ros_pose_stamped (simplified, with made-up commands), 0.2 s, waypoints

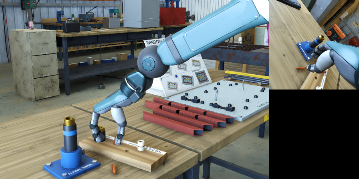R 597 167 94, 1 0 -100, 96 27 1, 36, tips 15 21 124, 21 72 125, 4 73 125. Camera 79 703 420, 61 -75 -25, -78 -63 0
pose: {position: {x: 0.5968, y: 0.1669, z: 0.0938}, orientation: {x: 0.603, y: 0.798, z: 0.002, w: 0.003}}
gripper: {position: 0.0361}
thumb: {thumb_x: 0.0148, thumb_y: 0.0215, thumb_z: 0.1244}
index: {index_x: 0.0211, index_y: 0.0723, index_z: 0.1254}
middle: {middle_x: 0.0039, middle_y: 0.0728, middle_z: 0.1254}

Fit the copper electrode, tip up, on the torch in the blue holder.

pose: {position: {x: 0.5865, y: 0.1615, z: 0.0495}, orientation: {x: 0.602, y: 0.798, z: 0.001, w: 0.001}}
gripper: {position: 0.0364}
thumb: {thumb_x: 0.0148, thumb_y: 0.0213, thumb_z: 0.1247}
index: {index_x: 0.0211, index_y: 0.0726, index_z: 0.1253}
middle: {middle_x: 0.0039, middle_y: 0.0731, middle_z: 0.1253}
